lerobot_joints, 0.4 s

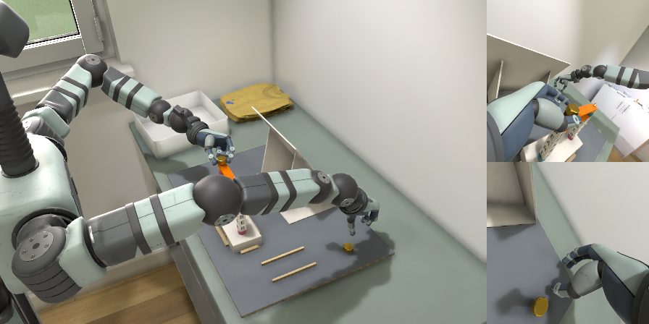R joints 104 7 20 41 8 -29 -31, 732 -180 814, 0 0 -100, 96 29 0, 39, tips 12 13 105, 20 65 105, 5 65 105, -8 34 55. L joints 112 55 45 112 -20 -18 -9, 477 57 952, -31 -93 -21, -95 32 0, 11, tips 12 -24 105, 12 -58 105, 6 -37 53, -8 -35 47. Torso joints 614. Base. Camera 186 -862 1629, 29 76 -58, 91 -40 -7
{"right_j1.pos": 103.9, "right_j2.pos": 7.2, "right_j3.pos": 20.5, "right_j4.pos": 40.6, "right_j5.pos": 7.5, "right_j6.pos": -28.8, "right_j7.pos": -31.4, "right_grip.pos": 49, "right_thumb_x.pos": 12.1, "right_thumb_y.pos": 13.4, "right_thumb_z.pos": 104.6, "right_index_x.pos": 20.3, "right_index_y.pos": 64.8, "right_index_z.pos": 105.1, "right_middle_x.pos": 5.4, "right_middle_y.pos": 65.4, "right_middle_z.pos": 105.0, "right_ring_x.pos": -8.4, "right_ring_y.pos": 33.6, "right_ring_z.pos": 55.3, "left_j1.pos": 112.1, "left_j2.pos": 55.1, "left_j3.pos": 45.0, "left_j4.pos": 112.1, "left_j5.pos": -19.7, "left_j6.pos": -18.4, "left_j7.pos": -8.9, "left_grip.pos": 14, "left_thumb_x.pos": 11.6, "left_thumb_y.pos": -23.7, "left_thumb_z.pos": 104.8, "left_index_x.pos": 12.2, "left_index_y.pos": -57.8, "left_index_z.pos": 105.0, "left_middle_x.pos": 5.7, "left_middle_y.pos": -37.4, "left_middle_z.pos": 53.0, "left_ring_x.pos": -8.1, "left_ring_y.pos": -35.2, "left_ring_z.pos": 47.3, "t1.pos": 613.7, "forward.pos": 0.0, "left.pos": 0.0, "turn_left.pos": 0.0}

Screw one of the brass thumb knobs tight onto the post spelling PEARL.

{"right_j1.pos": 103.9, "right_j2.pos": 7.2, "right_j3.pos": 20.5, "right_j4.pos": 40.6, "right_j5.pos": 7.5, "right_j6.pos": -28.9, "right_j7.pos": -31.4, "right_grip.pos": 48, "right_thumb_x.pos": 12.2, "right_thumb_y.pos": 13.4, "right_thumb_z.pos": 104.6, "right_index_x.pos": 20.3, "right_index_y.pos": 64.9, "right_index_z.pos": 105.0, "right_middle_x.pos": 5.3, "right_middle_y.pos": 65.4, "right_middle_z.pos": 105.0, "right_ring_x.pos": -8.4, "right_ring_y.pos": 33.6, "right_ring_z.pos": 55.4, "left_j1.pos": 113.0, "left_j2.pos": 57.2, "left_j3.pos": 44.3, "left_j4.pos": 117.6, "left_j5.pos": -19.0, "left_j6.pos": -8.8, "left_j7.pos": -10.0, "left_grip.pos": 28, "left_thumb_x.pos": 12.6, "left_thumb_y.pos": -14.9, "left_thumb_z.pos": 104.0, "left_index_x.pos": 12.2, "left_index_y.pos": -66.5, "left_index_z.pos": 105.1, "left_middle_x.pos": 5.7, "left_middle_y.pos": -36.9, "left_middle_z.pos": 57.0, "left_ring_x.pos": -8.1, "left_ring_y.pos": -34.2, "left_ring_z.pos": 50.8, "t1.pos": 613.7, "forward.pos": 0.0, "left.pos": -0.1, "turn_left.pos": 0.0}
